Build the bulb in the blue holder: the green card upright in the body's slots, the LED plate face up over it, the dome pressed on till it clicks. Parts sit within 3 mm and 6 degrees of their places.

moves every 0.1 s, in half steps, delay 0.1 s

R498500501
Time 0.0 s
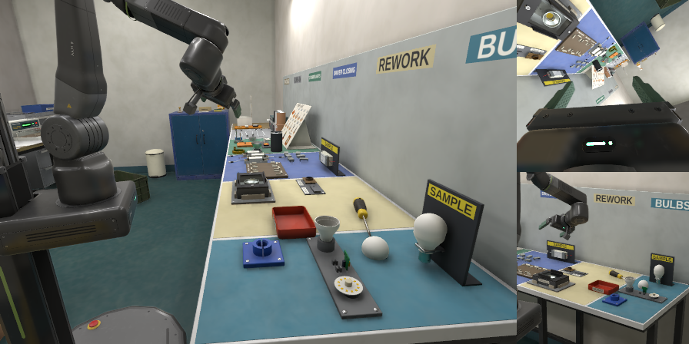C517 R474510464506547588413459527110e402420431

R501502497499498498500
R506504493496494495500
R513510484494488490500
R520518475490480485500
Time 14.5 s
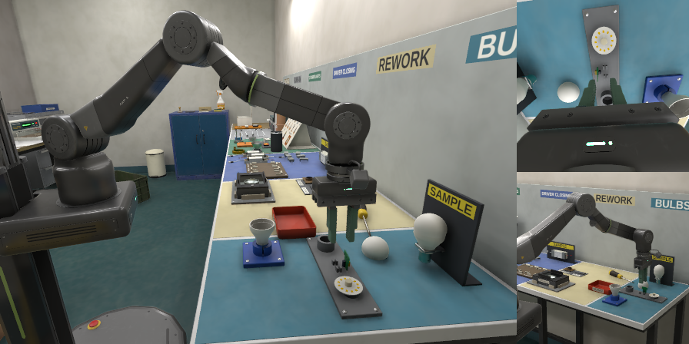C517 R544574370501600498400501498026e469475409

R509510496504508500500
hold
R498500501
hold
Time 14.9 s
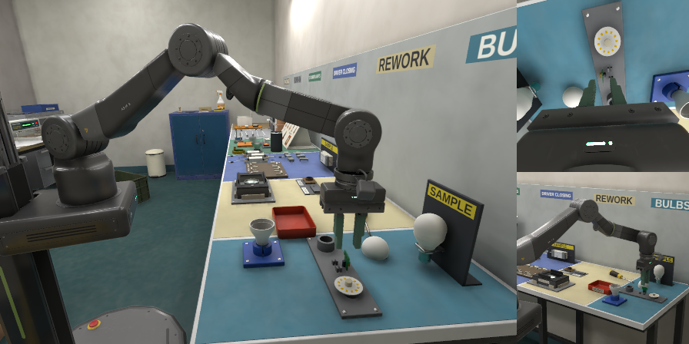C517 R546575369500600500400500502026e471478408

hold
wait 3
R498510501
R500522500
R500524500
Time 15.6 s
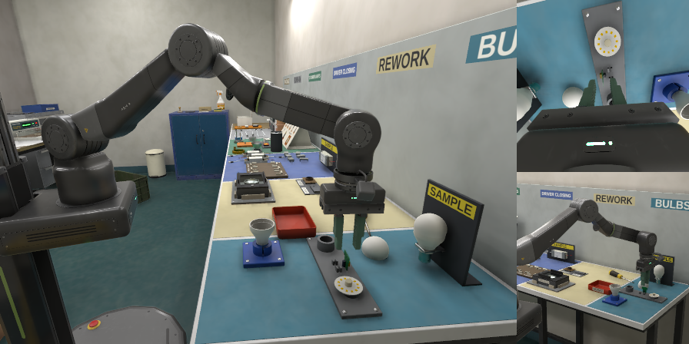C517 R546577369500600500400500501026e471479408

R498518501
R496508501
hold
R498498501
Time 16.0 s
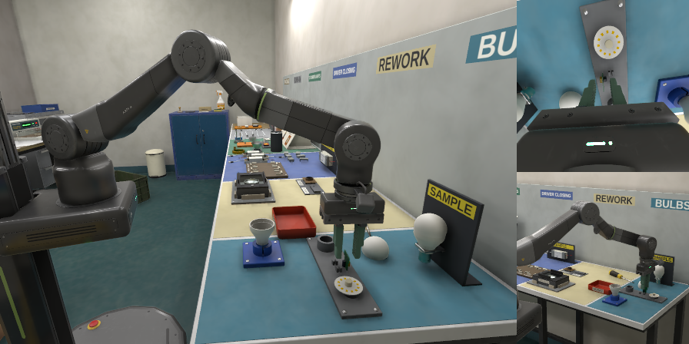C517 R546581369500600500400500501026e472481407

R498498501500500500474
hold
hold
hold
hold
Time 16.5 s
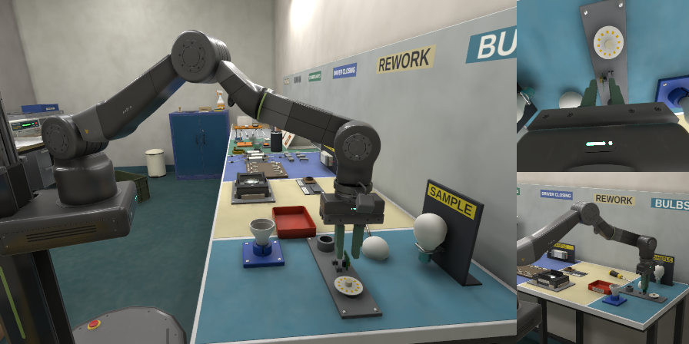C517 R546581369500600500400500501001e472481407

hold
R498496501
R498482501
R498464501
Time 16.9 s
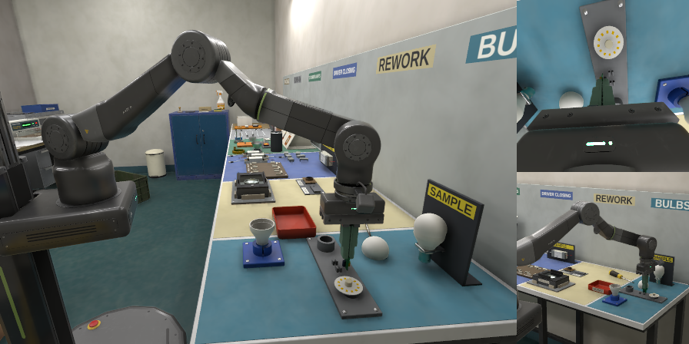C517 R546580369500600500400500501000e472480407

R496434501
R493412503
R472410511
R447426519500498500500
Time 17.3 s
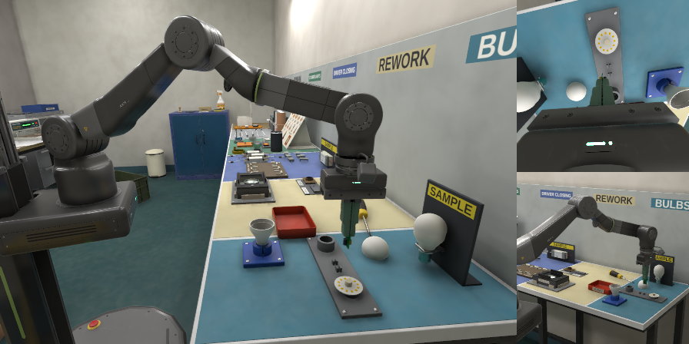C517 R544564370500600500400500501000e467470409

R421452530500496500500
R404476534500494500500
R396490537498494501500
R395498538498494501500
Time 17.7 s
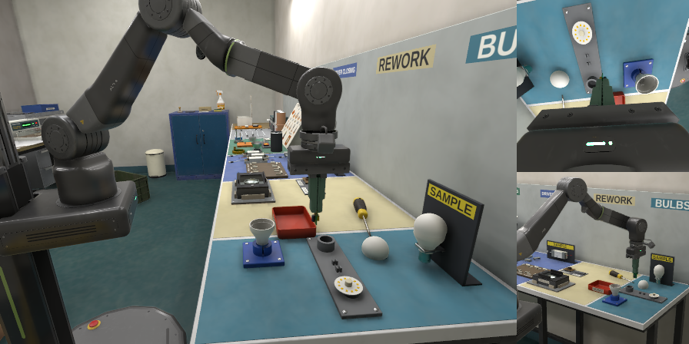C517 R525557376501600499400501498000e453451414

R397504539500494500500
R404510534
R431526526501498502500
R457540517501498502500
